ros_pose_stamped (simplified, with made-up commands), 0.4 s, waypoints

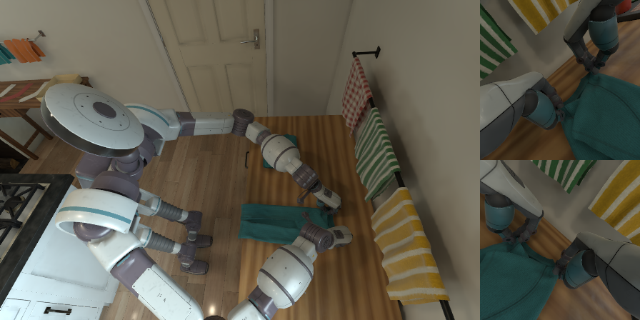R 867 -100 831, 4 2 -100, 96 26 4, 0, tips 18 61 147, 32 59 153, 4 65 154. L 856 50 813, 5 -1 -100, -97 26 -5, 0, tips 22 -54 150, 29 -71 154, 6 -68 153. Base. Camera 610 -421 1886, -14 57 -81, 99 8 -12
right_pose: {position: {x: 0.8671, y: -0.0996, z: 0.8311}, orientation: {x: 0.608, y: 0.794, z: 0.018, w: 0.010}}
right_gripper: {position: 0.0000}
right_thumb: {thumb_x: 0.0181, thumb_y: 0.0608, thumb_z: 0.1470}
right_index: {index_x: 0.0321, index_y: 0.0591, index_z: 0.1530}
right_middle: {middle_x: 0.0045, middle_y: 0.0651, middle_z: 0.1543}
left_pose: {position: {x: 0.8565, y: 0.0503, z: 0.8134}, orientation: {x: -0.609, y: 0.792, z: -0.019, w: 0.015}}
left_gripper: {position: 0.0000}
left_thumb: {thumb_x: 0.0216, thumb_y: -0.0535, thumb_z: 0.1505}
left_index: {index_x: 0.0291, index_y: -0.0711, index_z: 0.1536}
left_middle: {middle_x: 0.0061, middle_y: -0.0682, middle_z: 0.1525}
base: {forward: 0.0000, left: 0.0000, turn_left: 0.000}

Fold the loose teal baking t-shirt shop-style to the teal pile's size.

right_pose: {position: {x: 0.8669, y: -0.0994, z: 0.8311}, orientation: {x: 0.608, y: 0.794, z: 0.018, w: 0.010}}
right_thumb: {thumb_x: 0.0174, thumb_y: 0.0492, thumb_z: 0.1496}
right_index: {index_x: 0.0340, index_y: 0.0674, index_z: 0.1563}
right_middle: {middle_x: 0.0037, middle_y: 0.0676, middle_z: 0.1559}
left_pose: {position: {x: 0.8529, y: 0.0516, z: 0.8321}, orientation: {x: -0.609, y: 0.793, z: -0.020, w: 0.016}}
left_thumb: {thumb_x: 0.0257, thumb_y: -0.0806, thumb_z: 0.1375}
left_index: {index_x: 0.0289, index_y: -0.0506, index_z: 0.1449}
left_middle: {middle_x: 0.0067, middle_y: -0.0608, middle_z: 0.1491}
